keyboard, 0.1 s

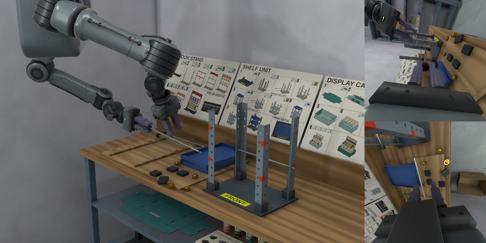R -36 533 1696, 28 92 26, -68 38 -62, 30. L -143 574 1859, 75 16 -64, -11 99 12, 19. Base. Camera 754, 0 28 96, 100 1 0

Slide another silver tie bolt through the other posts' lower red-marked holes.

L> d7 f1 s7 x18
